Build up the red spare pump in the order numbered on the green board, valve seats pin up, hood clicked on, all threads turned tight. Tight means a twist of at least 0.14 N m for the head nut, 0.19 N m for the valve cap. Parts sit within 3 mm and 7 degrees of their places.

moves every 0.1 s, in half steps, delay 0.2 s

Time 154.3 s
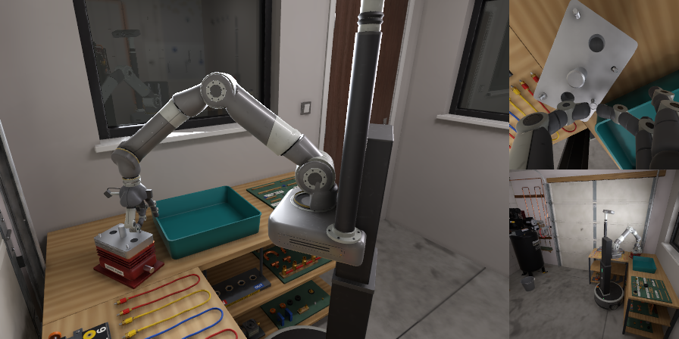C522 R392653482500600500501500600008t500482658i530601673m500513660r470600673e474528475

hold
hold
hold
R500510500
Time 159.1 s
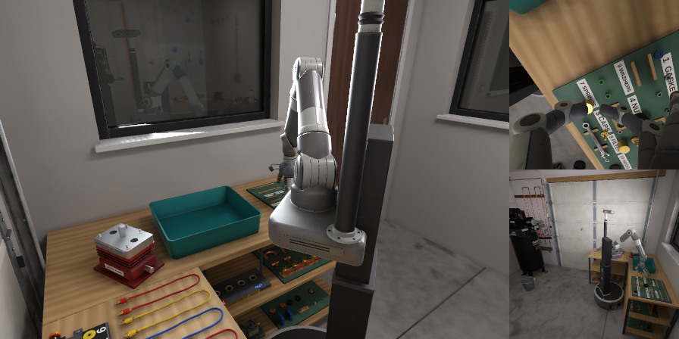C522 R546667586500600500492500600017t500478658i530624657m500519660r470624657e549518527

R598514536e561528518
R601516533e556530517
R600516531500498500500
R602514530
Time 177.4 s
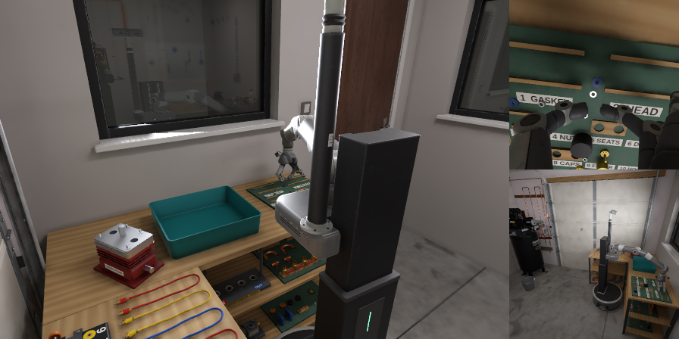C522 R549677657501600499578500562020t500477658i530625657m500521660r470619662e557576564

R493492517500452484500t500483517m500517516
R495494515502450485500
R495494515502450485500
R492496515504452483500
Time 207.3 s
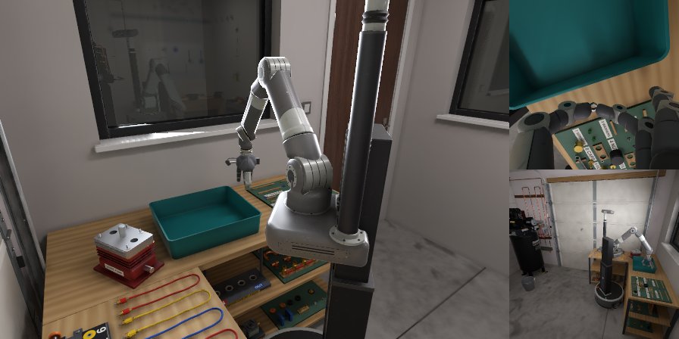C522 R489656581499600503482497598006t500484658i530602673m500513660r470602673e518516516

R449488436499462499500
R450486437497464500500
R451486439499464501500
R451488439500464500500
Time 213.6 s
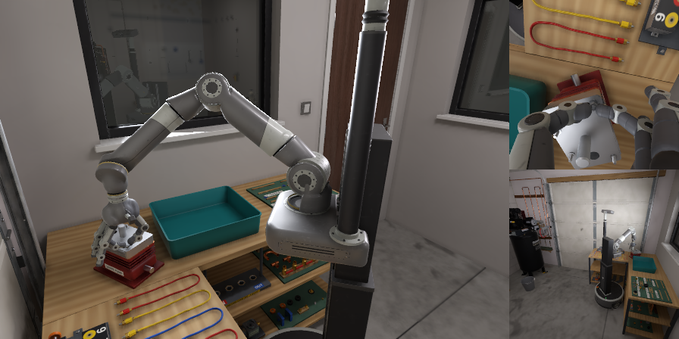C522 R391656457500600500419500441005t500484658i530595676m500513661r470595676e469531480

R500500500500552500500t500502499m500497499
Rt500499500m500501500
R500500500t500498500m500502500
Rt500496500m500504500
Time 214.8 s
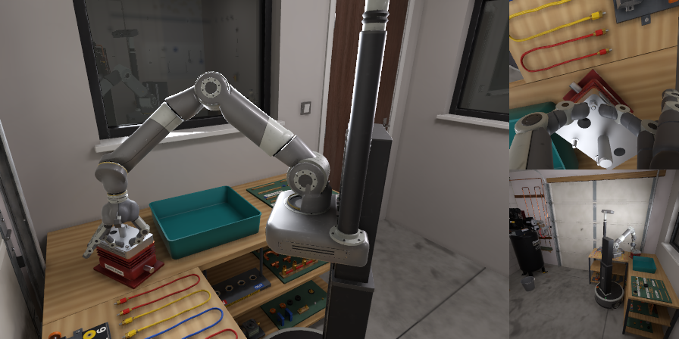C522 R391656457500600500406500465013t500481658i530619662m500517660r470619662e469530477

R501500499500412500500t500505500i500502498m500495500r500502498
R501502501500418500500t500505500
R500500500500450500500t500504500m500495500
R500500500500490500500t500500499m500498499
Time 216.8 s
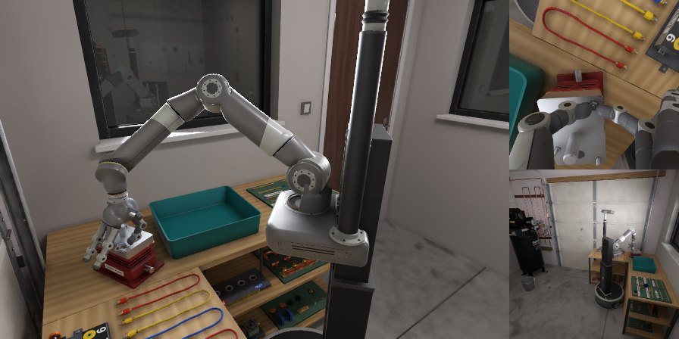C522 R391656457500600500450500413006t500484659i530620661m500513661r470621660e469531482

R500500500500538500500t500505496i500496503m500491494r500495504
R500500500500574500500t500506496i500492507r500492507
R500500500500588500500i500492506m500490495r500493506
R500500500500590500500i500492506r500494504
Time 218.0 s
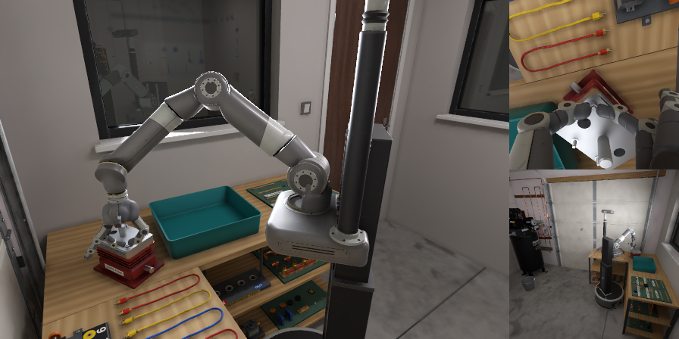C522 R391656457500600500406500465008t500483658i530614666m500514660r470609670e469530477

R501500499500412500500m500495500
R500500500500418500500t500506500m500495500
R500500500500450500500t500501499m500498499
R500500500500492500500t500502497i500499500m500495496r500498501
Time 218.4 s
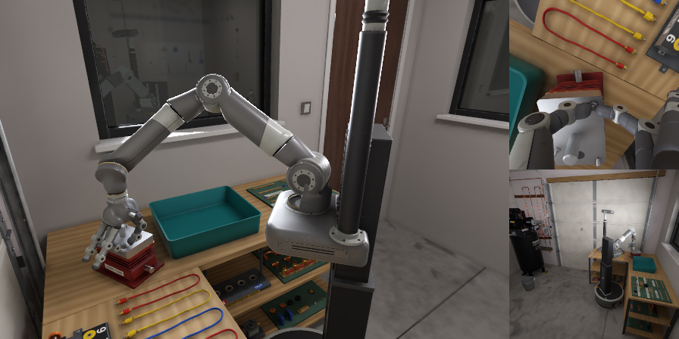C522 R391656457500600500450500413006t500484659i530623658m500513661r470623659e469532483

R500500500500538500500t500504496i500495504m500491495r500493506
R500500500500574500500t500506496i500493506m500490494r500493506
R500500500500588500500i500492506r500492506
R500500500500590500500i500492506r500492506e501492480
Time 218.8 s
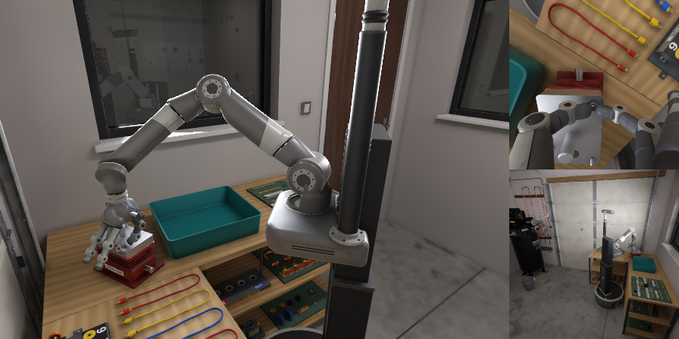C522 R391656457500600500445500417005t500484658i530621660m500513660r470621660e469532483

R500500500500590500500i500492506r500492506
R500500500500584500500i500492505r500492505
R500500500501550501500i500492505r500492505
R500498500501516501500i500492505r500492505
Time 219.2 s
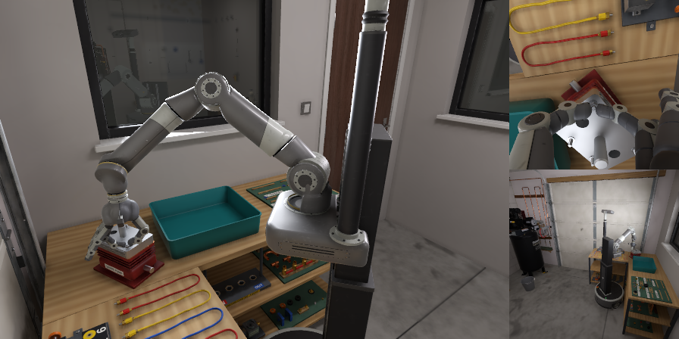C522 R391656457500600499404500472005t500484658i530612667m500513660r470611668e469530478

Ri500492505m500490495r500492505
Ri500492505r500493504
R500500500500498500500t500505497i500496502m500492496r500497501
Rt500502499i500502499m500497499r500502499
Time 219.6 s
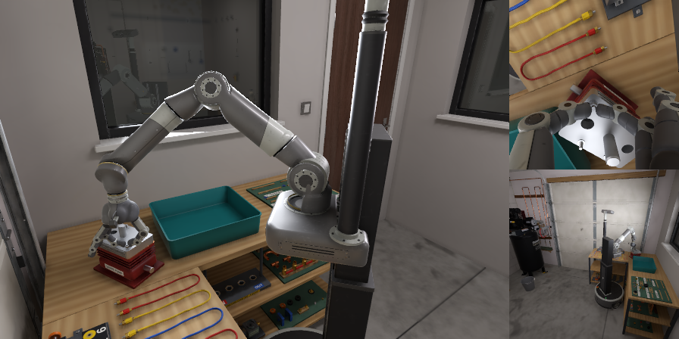C522 R391656457500600500401500486005t500484658i530602673m500513660r470602674e469529476

R500500500500490500500t500499500i500505497m500501500r500505497
R500500500500458500500t500498500m500503500r500504498
R500500500500426500500t500496500m500504500
R500500500500414500500t500497500i500504498m500504500r500503498
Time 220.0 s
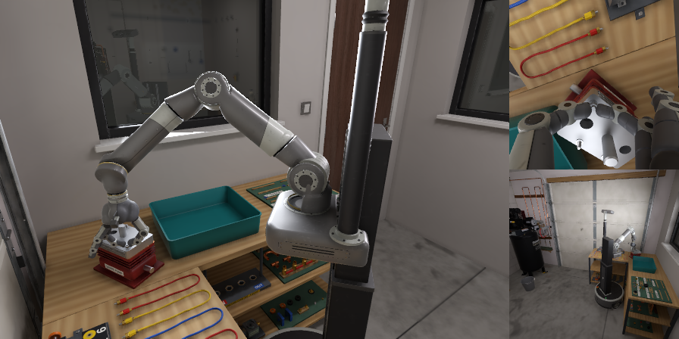C522 R390656457500600500402500478006t500483658i530603673m500513660r470602673e469529476

R500500500500412500500t500506500i500521485m500495500r500521485
R501500499500412500500t500506500m500495500e500512530
R503500500500418500500t500506500m500494500
R500500500500450500500t500502498m500498498
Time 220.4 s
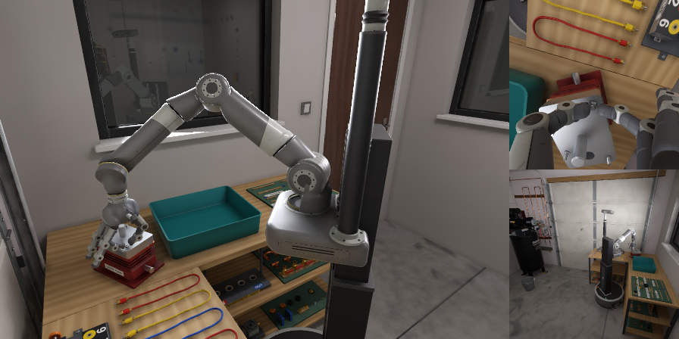C522 R391656457500600500436500423007t500483659i530616665m500514661r470615665e469531481

R499502499500492500500t500503497i500499500m500494496r500499500
R500502500500538500500t500505496i500494505m500491494r500495505
R500500500500574500500t500506496i500493506m500490494r500493506
R500500500500588500500i500492506r500492506
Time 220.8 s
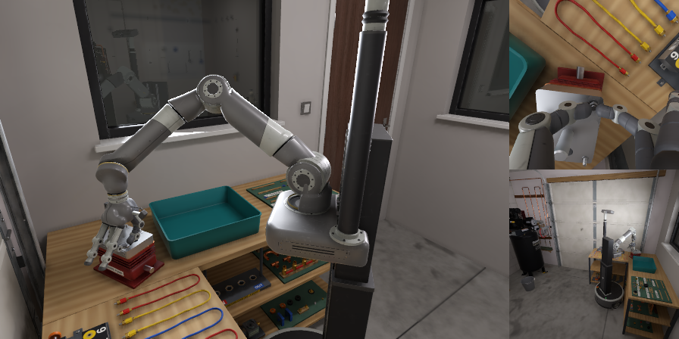C522 R391656457500600500457500410005t500484659i530623659m500513660r470622659e469532484

R500500500500590500500i500492506r500492506
R499500501500590500500i500492506r500492506
R499500501500582500500t500505497i500495503m500492496r500495503
R500500500500548500500t500502499i500501499m500497499r500501499
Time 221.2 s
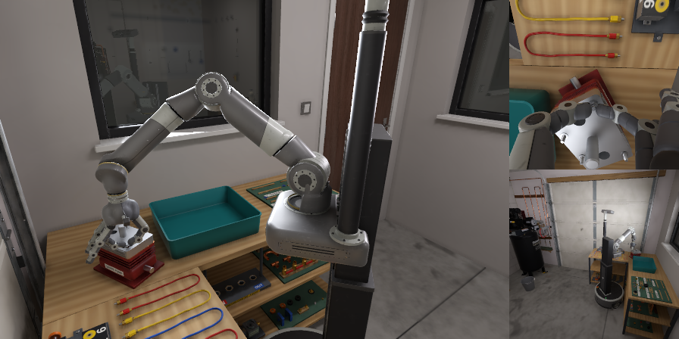C522 R391656457500600500410500456005t500484658i530613666m500513660r470613666e469530479

R500500500500508500500t500499500i500505497m500501500r500504497e500502506
R500500500500462500500t500498500m500502500
R500500500500426500500t500496500m500504500r500503498
R500500500500412500500i500502498m500504500r500503498
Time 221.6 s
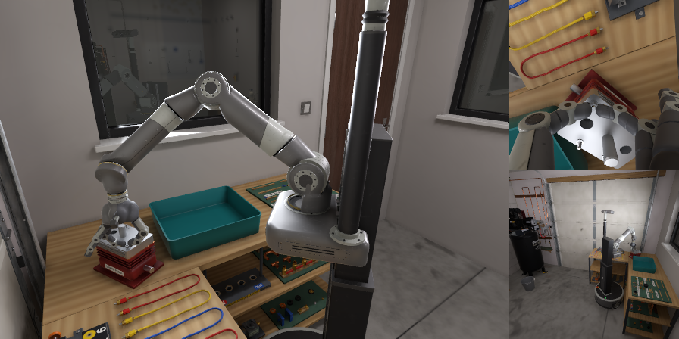C522 R391656457500600500402500479006t500484658i530614666m500513660r470613666e469529476

R500500500500410500500t500506500i500509492m500495500r500511491
R501500499500412500500t500506500m500495500
R501500499500418500500t500506499m500495499r500507494
R500500500500450500500t500502498
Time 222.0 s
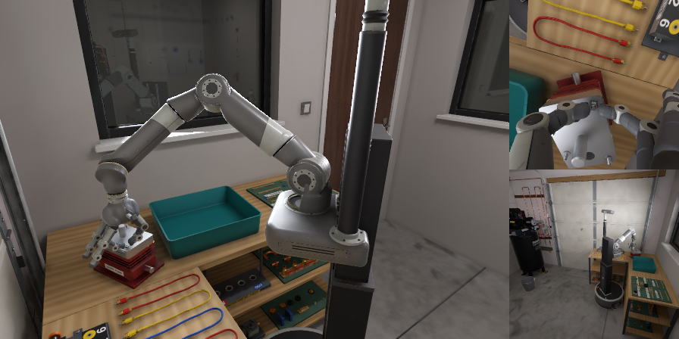C522 R391656457500600500437500423007t500483659i530620661m500514661r470620661e469531481

R500500500500490500500t500503497i500497502m500494496r500497502
R499500499500538500500t500505496i500493506m500491494r500493506
R500500500500574500500t500506496i500492506m500490494r500493506
R499500501500588500500t500507496i500492506r500492506e500492482
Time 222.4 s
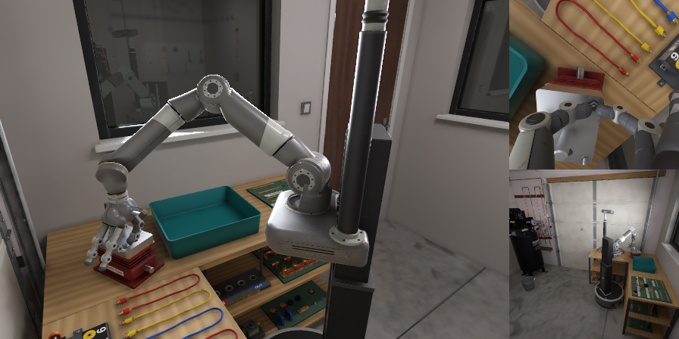C522 R391656457500600500458500409005t500484659i530622659m500513661r470622659e469532484

R499500501500590500500i500492506r500492506
R499500501500590500500i500492505r500492506
R499500501500584500500t500505497i500495503m500492496r500495503
R499500501500550500500t500502499i500501499m500497499r500501499
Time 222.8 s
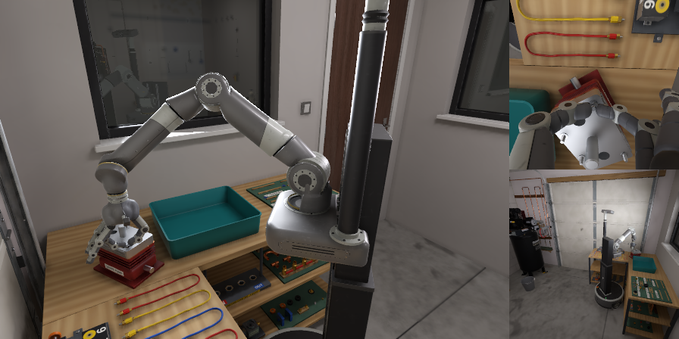C522 R391656457500600500410500456005t500484659i530613666m500513660r470613666e469531480

R500500500500506500500t500499500i500506496m500501500r500505496
R500500500500460500500t500498500m500502500
R500500500500426500500t500496500m500504500r500503498
R500500500500414500500i500503498m500504500r500503498
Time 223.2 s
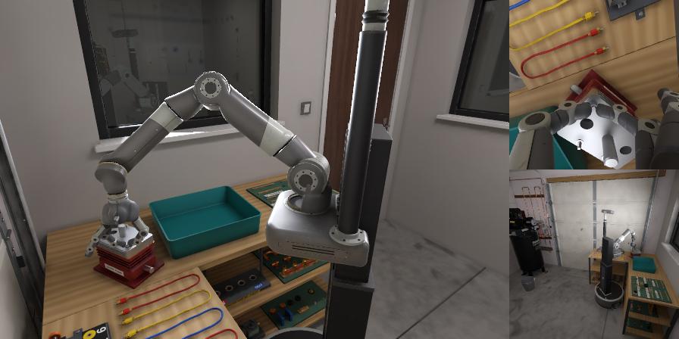C522 R391656457500600500402500479006t500484659i530613666m500513660r470613666e469529476

R500500500500412500500t500506499i500510492m500495500r500510492e502512530
R501500499500412500500t500507499m500495500
R501500501500418500500m500495499
R501500499500450500500t500501498i500503498
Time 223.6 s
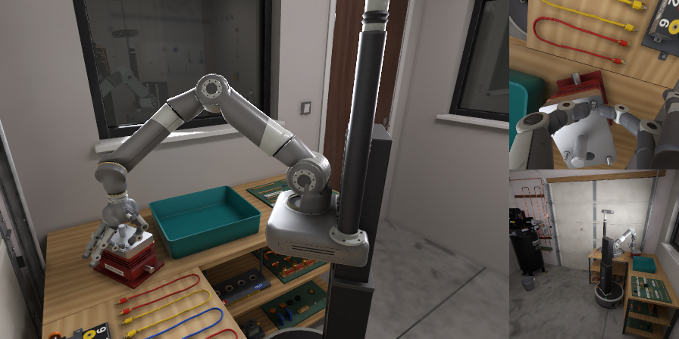C522 R391656457500600500443500418006t500484659i530622659m500514661r470622659e469532483

R500502497500490500500t500503497i500498502m500493496r500497502
R499502499500538500500t500505496i500494505m500491494r500493506
R500500500500574500500t500506496i500493506m500490494r500492506
R500500500500588500500t500507496i500492506r500492506
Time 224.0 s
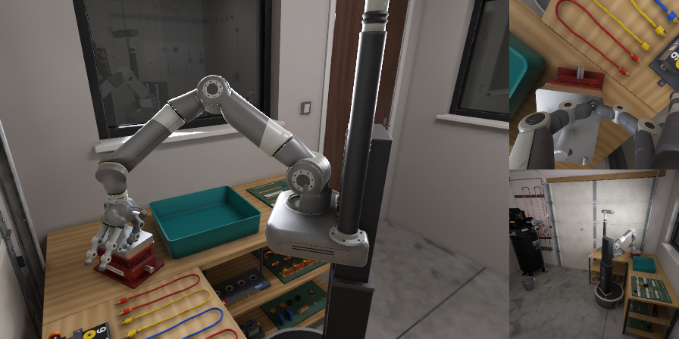C522 R391656457500600500458500409005t500484658i530623658m500513660r470622659e469533484

R500500500500590500500i500492506r500492506
R500500500500590500500i500492506r500492505
R500500500500582500500t500505497i500495503m500492496r500495503e501492483
R500500500500548500500t500502499i500501499m500497499r500501499
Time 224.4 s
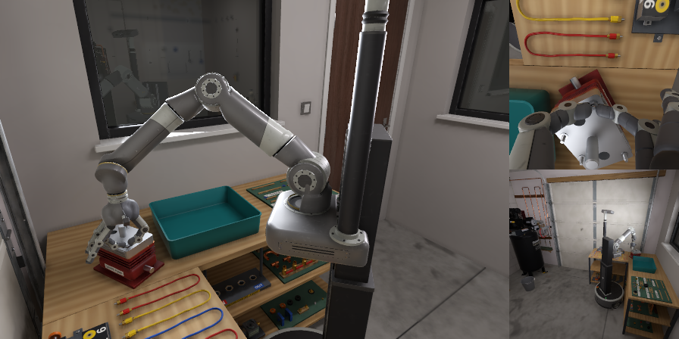C522 R391656457500600500410500456005t500484658i530614665m500513660r470613666e469531479

R500500500500506500500t500499500i500505496m500501500r500506496
R500500500501462501500t500497500m500502500
R500500500501426501500t500496500m500504500
R500500500500412500500
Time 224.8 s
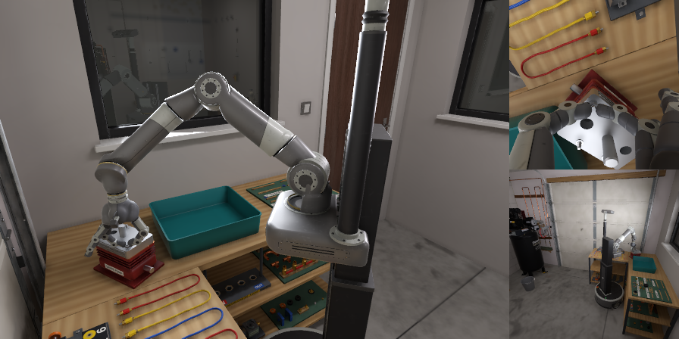C522 R391656457500600500402500479006t500484658i530614665m500513660r470613666e469530477

R500500500499412499500t500506500i500510493m500495500r500510492
R500500500500412500500m500495500r500510492
R500500500500418500500m500494499
R501500499500450500500t500502498m500498498
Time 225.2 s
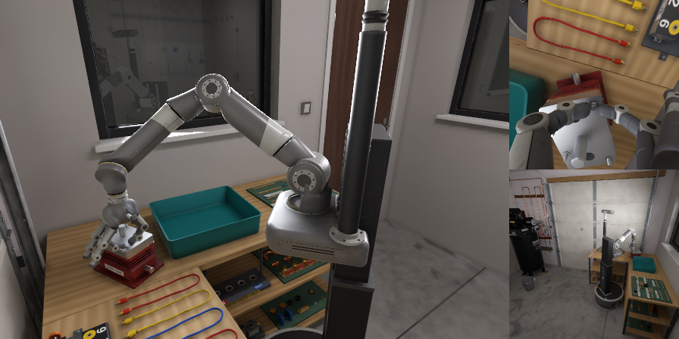C522 R391656457500600500443500418006t500484659i530624658m500513661r470621659e469532483

Rt500503497i500499501m500494496r500498503
Rt500505495i500495504m500491494r500494505
R500500500t500506496i500491507m500490495r500492506
R500500500500508500500i500491507r500492506
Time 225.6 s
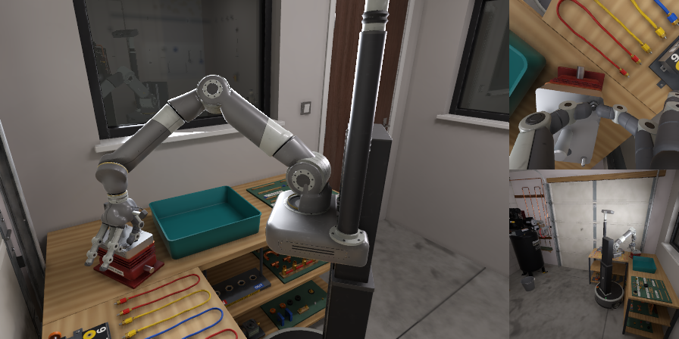C522 R391656457500600500463500407005t500484659i530622659m500513660r470623658e469533484

R500500500500538500500i500492506m500490495r500492506e500498497
R500500500500572500500i500492505r500492505
R499500501500588500500i500492505r500492505
R499500501500590500500t500507496i500492505r500492505
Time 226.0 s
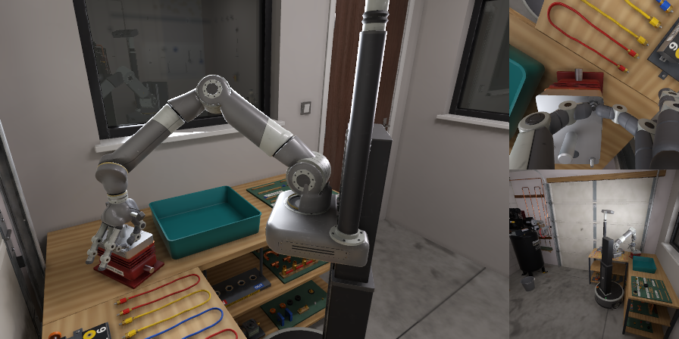C522 R391656457500600500438500422005t500484659i530611668m500513660r470612667e469532483

R499500501500590500500i500492505r500492504
R499500501500582500500t500505497i500495503m500492496r500495503
R500500500500548500500t500502499i500501499m500497499r500502499
R500500500500506500500t500499500i500505497m500501500r500506497
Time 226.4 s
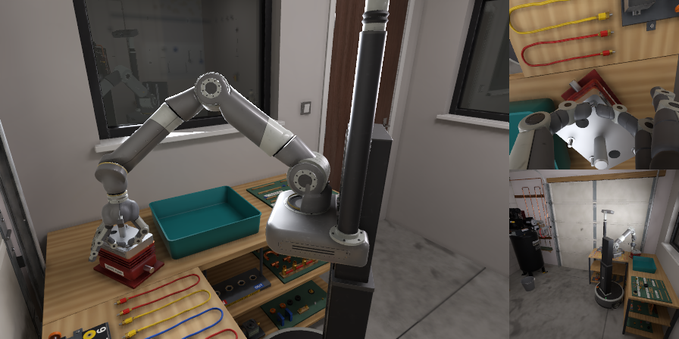C522 R391656457500600500404500472005t500484659i530602673m500513660r470603672e469530478

R500500500500462500500t500498500m500502500r500505497
R500500500500426500500t500496500m500504500
R500500500500412500500t500496500
R501500501500412500500t500506499i500519486m500495500r500517488e502510530
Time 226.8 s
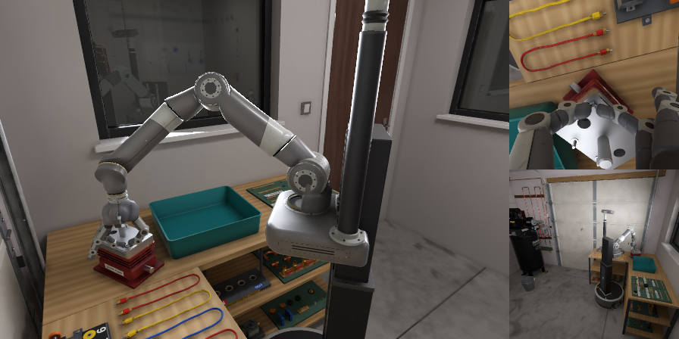C522 R390656457500600500406500465007t500483659i530606671m500514660r470608669e469530477

R501500499500412500500t500507499m500495500
R500500500500418500500m500495499
R500500500500450500500t500501498m500498498
R501500499500492500500t500503497i500499500m500494496r500499501
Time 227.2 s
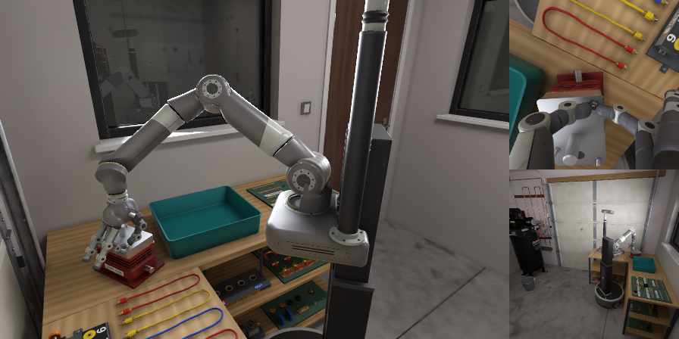C522 R391656457500600500450500413006t500484659i530622660m500514661r470623659e469532483

R500500500500538500500t500505496i500494505m500491495r500494505
R500500500500574500500t500506496i500493506m500490494r500492507
R500500500500588500500i500492506r500492506
R500500500500590500500i500492506m500490495r500492506e500492482
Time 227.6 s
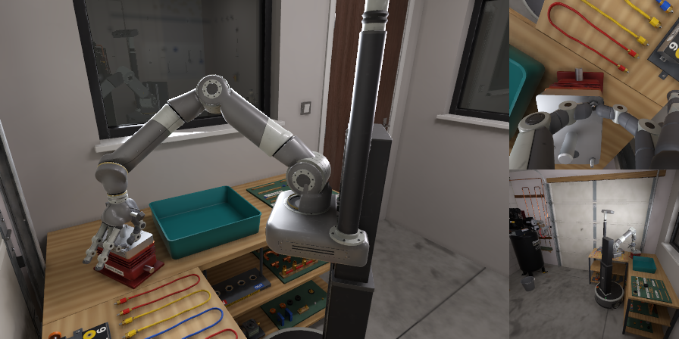C522 R391656457500600500445500417005t500484658i530621660m500513660r470621660e469532484

R500500500500590500500i500492506r500492506
R500500500500582500500t500505497i500495503m500492496r500495503
R500500500501548501500t500502499i500501499m500497499r500501499
R500500500501508501500t500499500i500505497m500501500r500505496
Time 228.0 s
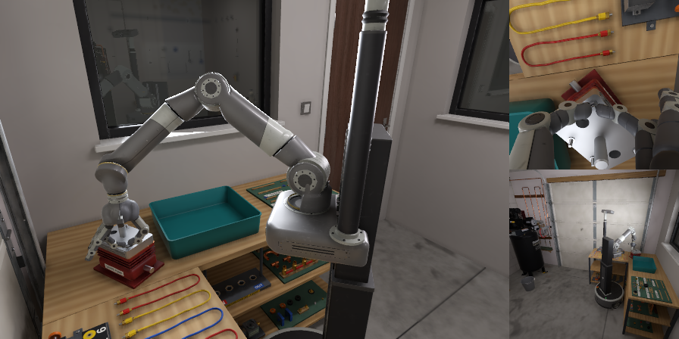C522 R391656457500600500404500472005t500484658i530612667m500513660r470612668e469530479

R500500500500462500500t500498500m500502500
R500500500500426500500t500496500m500504500r500503498
R500500500500412500500i500501499
R500500500500410500500t500505500i500509492m500495500r500510492
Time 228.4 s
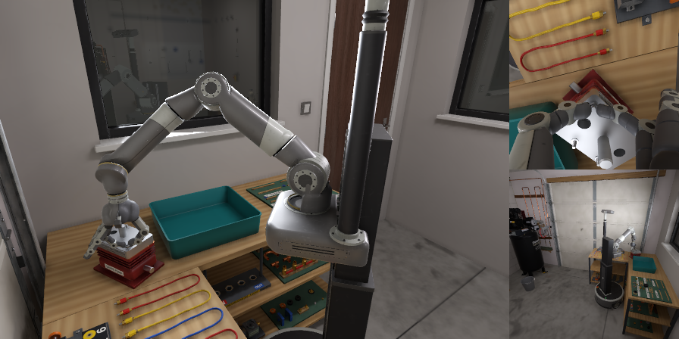C522 R391656457500600500406500465007t500483658i530616665m500514660r470615665e469530478

R500500500500412500500m500495500
R500500500500420500500m500495500
R500500500500450500500t500501498m500498498r500502498
R501500499500490500500t500503497i500502498m500494496r500499501e499506508
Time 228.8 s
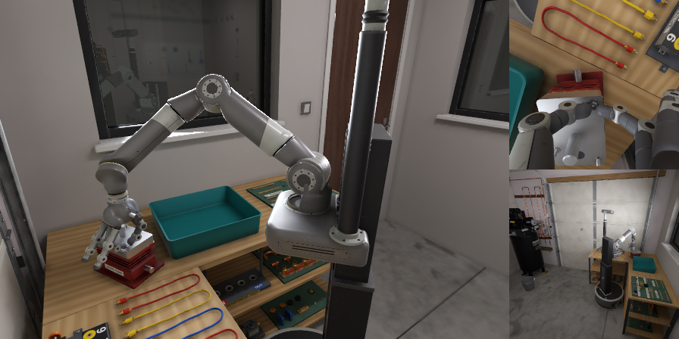C522 R391656457500600500450500414006t500484659i530620661m500513661r470624658e469532483

R500502500500538500500t500505496i500498502m500491494r500494505
R500500500500574500500t500506496i500494505m500490495r500493506
R500500500500588500500i500492506r500493506
R500500500500590500500i500492506r500492506
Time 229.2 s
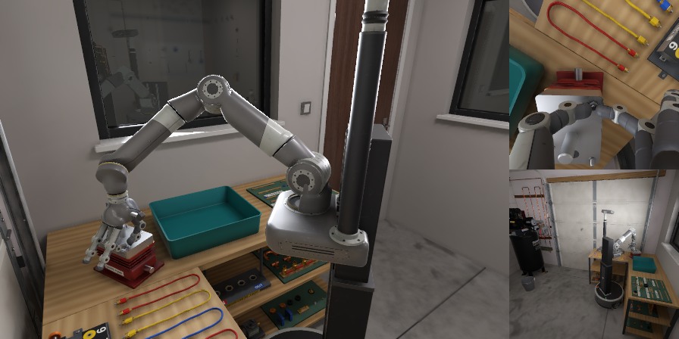C522 R391656457500600500444500417005t500484658i530619662m500513660r470621660e469533484

R500500500500590500500t500507496i500494504r500492506
R500500500500582500500t500505497m500493496r500495503
R500500500500548500500t500502499i500501499m500497499r500502498
R500500500500506500500t500499500i500504497m500501500r500506496
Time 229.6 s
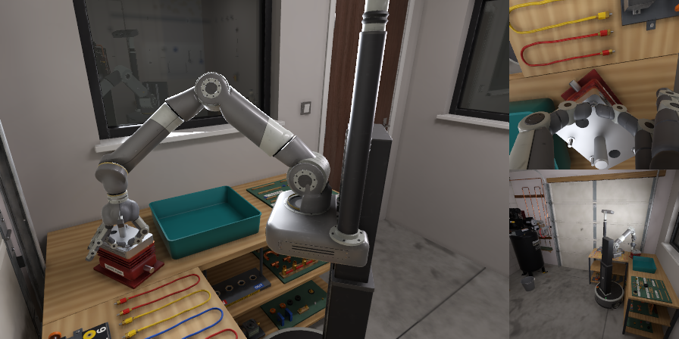C522 R390656457500600500404500472005t500484659i530610669m500513660r470612667e469530478

R500500500500462500500t500498500m500502500r500505497
R500500500500426500500t500496500m500504500r500503498
R500500500500412500500t500497500i500503498m500504500r500502499e500512530
R500500500500412500500t500506499i500511491m500495500r500507493
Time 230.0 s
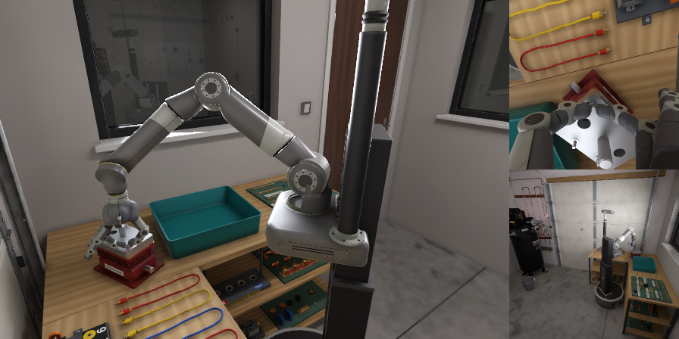C522 R391656457500600500406500465007t500483659i530613666m500514660r470617664e469530477

R501500501500412500500t500507499i500511491m500495500r500508493
R501500499500418500500m500495500
R501500499500450500500t500501498i500503497m500497498
R500500500500492500500t500503497i500498502m500494496r500497503
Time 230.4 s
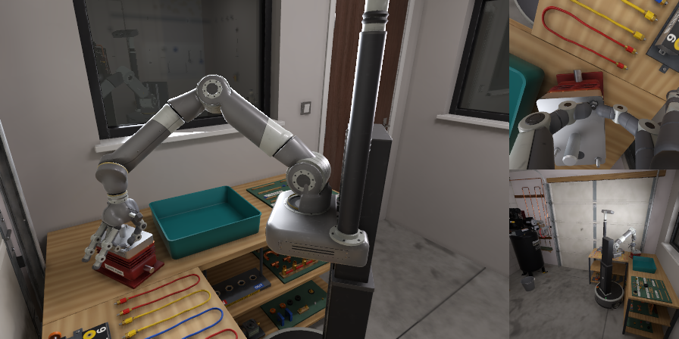C522 R391656457500600500450500413006t500484659i530623659m500514661r470623658e469532483

R500502500500538500500t500505496i500493506m500491494r500493506
R499500501500574500500t500506496i500493506m500490494r500493506
R499500501500588500500i500492506r500492506
R499500501500590500500i500492506r500492506e500492482
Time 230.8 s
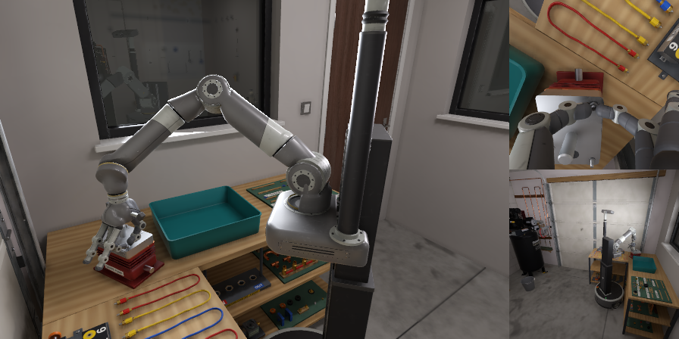C522 R391656457500600500445500417005t500484658i530620661m500513660r470620661e469532484

R499500501500590500500i500492506r500492506
R499500501500584500500i500492505r500492505
R499500501500550500500i500492505r500492505
R500500500500516500500i500493504r500493504
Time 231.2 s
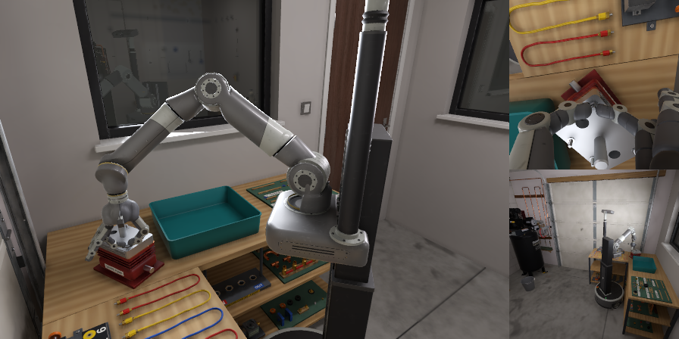C522 R391656457500600500404500472005t500484658i530611668m500513660r470611668e469530479

Ri500493504r500492504
hold
Rt500505497m500492496r500497502
R500500500500498500500t500502499i500501499m500497499r500502499
